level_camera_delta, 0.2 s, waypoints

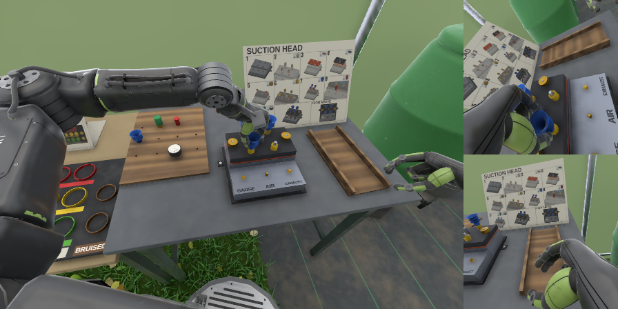R 420 407 276, -71 70 9, 10 -2 99, 37, tips 15 21 124, 23 73 125, 7 73 125, -10 40 66, -21 39 59. L 59 377 382, 0 100 0, -78 0 -63, 15, tips 15 -26 124, 15 -67 125, 7 -45 63, -10 -43 56, -22 -41 51. Base. Head 10 49. Camera 512, 0 75 66, 100 0 0

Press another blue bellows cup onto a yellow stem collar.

R500500500500500500501t500500500m500500500r500500500l499500499 L499511499499500501485t505461483i508538481m500500500r499500500l500500500 B500500500
